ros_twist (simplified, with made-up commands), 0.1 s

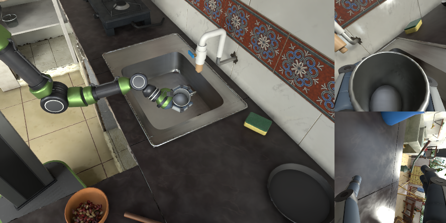R 665 -221 1036, 82 0 -57, 57 0 82, 126, tips 0 -75 146, 12 74 147, -12 74 147. L 504 726 971, 57 79 -21, 58 -57 -58, 27, tips 0 20 143, 12 -26 143, -12 -22 144. Camera 937 120 1740, -45 48 -76, 73 69 0

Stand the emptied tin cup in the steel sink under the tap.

right_twist: {linear: {x: 0.000, y: 0.000, z: 0.000}, angular: {x: 0.00, y: 0.00, z: 0.00}}
right_gripper: {position: 0.126}
right_thumb: {thumb_x: 0.000, thumb_y: 0.000, thumb_z: 0.000}
right_index: {index_x: 0.000, index_y: 0.000, index_z: 0.000}
right_middle: {middle_x: 0.000, middle_y: 0.000, middle_z: 0.000}
left_twist: {linear: {x: -0.045, y: 0.159, z: -0.073}, angular: {x: -0.42, y: -0.51, z: 0.25}}
left_gripper: {position: 0.012}
left_thumb: {thumb_x: 0.000, thumb_y: 0.000, thumb_z: 0.000}
left_index: {index_x: 0.000, index_y: 0.000, index_z: 0.000}
left_middle: {middle_x: 0.000, middle_y: 0.000, middle_z: 0.000}
